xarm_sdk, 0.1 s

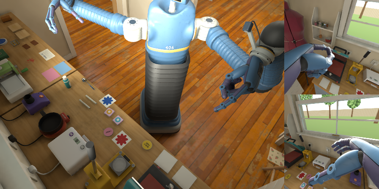R 352 -532 488, 57 47 -68, 75 -64 18, 116, tips 31 -18 142, 23 118 140, 6 114 142, -11 113 137. L 784 35 530, -2 -76 -65, -100 -1 4, 0, tips 34 -90 107, 30 -119 142, 6 -31 68, -9 -29 62. Camera 1165 -194 1008, -61 0 -80, 1 100 -1
right.set_servo_cartesian([352.2, -532.2, 487.8, 165.0, -45.3, 60.3])
right.set_gripper_position(850)
right.move_thumb(30.7, -18.0, 141.9)
right.move_index(23.4, 118.0, 140.0)
right.move_middle(6.1, 114.4, 142.4)
right.move_ring(-10.6, 112.9, 137.2)
left.set_servo_cartesian([784.4, 35.5, 529.8, 176.2, -49.0, -86.8])
left.set_gripper_position(0)
left.move_thumb(34.5, -89.7, 106.6)
left.move_index(29.7, -118.6, 141.8)
left.move_middle(5.7, -31.0, 67.6)
left.move_ring(-8.7, -28.5, 61.6)

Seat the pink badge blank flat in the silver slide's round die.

right.set_servo_cartesian([352.2, -532.3, 487.8, 164.9, -45.3, 60.4])
right.set_gripper_position(502)
right.move_thumb(90.7, 81.0, 106.9)
right.move_index(26.4, 156.9, 115.1)
right.move_middle(5.1, 155.4, 132.4)
right.move_ring(-15.6, 146.9, 126.2)
left.set_servo_cartesian([784.4, 35.4, 529.8, 176.3, -49.1, -86.9])
left.move_thumb(34.3, -89.8, 106.3)
left.move_index(29.8, -118.4, 141.8)
left.move_middle(5.6, -31.0, 67.5)
left.move_ring(-9.0, -28.6, 61.4)
